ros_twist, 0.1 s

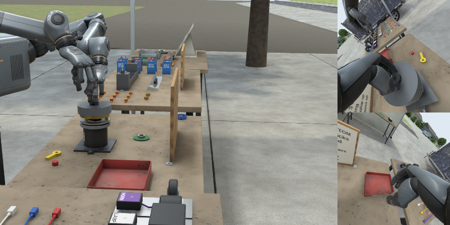R 673 -224 291, 0 0 -100, 97 -25 0, 33, tips 17 22 123, 26 71 125, 6 72 125, -13 41 67. L 551 3 187, 1 -1 -100, -46 89 -1, 27, tips 16 -24 123, 25 -68 125, 6 -68 125, -13 -40 60. Base. Camera 1490 -1343 591, -40 87 -27, 91 42 1

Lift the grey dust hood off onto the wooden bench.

right_twist: {linear: {x: 0.000, y: 0.000, z: 0.000}, angular: {x: 0.00, y: 0.00, z: 0.00}}
right_gripper: {position: 0.033}
right_thumb: {thumb_x: 0.000, thumb_y: 0.000, thumb_z: 0.000}
right_index: {index_x: 0.000, index_y: 0.000, index_z: 0.000}
right_middle: {middle_x: 0.000, middle_y: 0.000, middle_z: 0.000}
right_ring: {ring_x: 0.000, ring_y: 0.000, ring_z: 0.000}
left_twist: {linear: {x: 0.001, y: 0.001, z: 0.143}, angular: {x: 0.00, y: 0.00, z: 0.00}}
left_gripper: {position: 0.012}
left_thumb: {thumb_x: 0.000, thumb_y: 0.000, thumb_z: 0.000}
left_index: {index_x: 0.000, index_y: 0.000, index_z: 0.000}
left_middle: {middle_x: 0.000, middle_y: 0.000, middle_z: 0.000}
left_ring: {ring_x: 0.000, ring_y: 0.000, ring_z: 0.000}
cmd_vel: {linear: {x: 0.000, y: 0.000}, angular: {z: 0.00}}
